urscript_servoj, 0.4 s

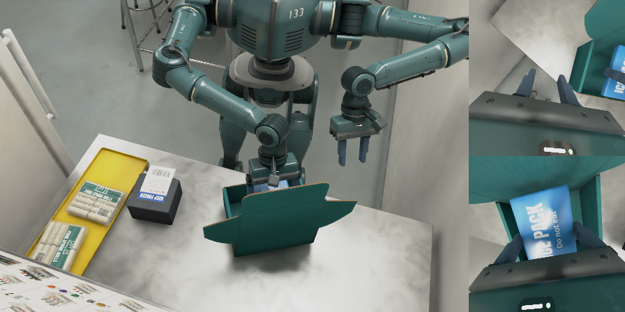R joints 97 3 -100 71 -92 72 49, 549 55 135, 24 9 -97, 33 -94 0, 100. L joints 119 57 -115 127 -102 79 90, 434 246 183, 38 14 -92, 34 -94 0, 44. Torso joints 443. Base. Camera 1072 44 1005, -59 -10 -80, -15 99 -1
servoj([1.6848, 0.0593, -1.7522, 1.2321, -1.6009, 1.2650, 0.8554]) # right
rq_move(24) # right
servoj([2.0738, 0.9973, -2.0131, 2.2176, -1.7833, 1.3859, 1.5640]) # left
rq_move(153) # left
set_torso([0.443])
set_base([0.000, 0.000, 0.0000])

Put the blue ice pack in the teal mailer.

servoj([1.6376, 0.0537, -1.7796, 1.2244, -1.6359, 1.2198, 0.8628]) # right
rq_move(30) # right
set_base([0.000, 0.000, 0.0001])
